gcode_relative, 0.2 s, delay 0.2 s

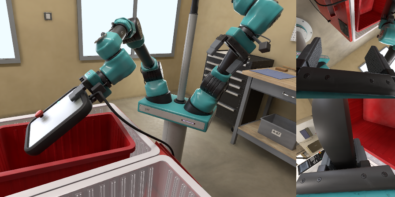R 834 -90 329, 67 -43 -61, -49 37 -79, 34. L 558 292 486, 33 -47 -82, 48 -66 57, 94. Camera 1297 385 618, -83 -40 -38, -46 88 8

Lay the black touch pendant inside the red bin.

T1 G91 G1 X9.4 Y-7.7 Z-39.7 A0.0 B-0.2 C0.3 S0.3
